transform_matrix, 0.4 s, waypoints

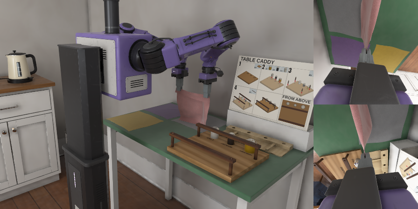R 534 -149 199, 0 0 -100, 100 -2 0, 2. L 536 51 198, 0 0 -100, -100 1 0, 2. Base. Camera -597 -981 567, 65 70 -29, 74 -68 1
right matrix: 0.022 1.000 -0.002 0.534 1.000 -0.022 -0.002 -0.149 -0.002 -0.002 -1.000 0.199; gripper: 0.002
left matrix: -0.005 -1.000 0.000 0.536 -1.000 0.005 -0.001 0.051 0.001 0.000 -1.000 0.198; gripper: 0.002
base: 0.000 0.000 0.000

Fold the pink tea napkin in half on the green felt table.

right matrix: 0.022 1.000 -0.001 0.498 1.000 -0.022 -0.002 -0.149 -0.002 -0.001 -1.000 0.179; gripper: 0.003
left matrix: -0.005 -1.000 -0.001 0.499 -1.000 0.005 -0.002 0.052 0.002 0.001 -1.000 0.179; gripper: 0.003
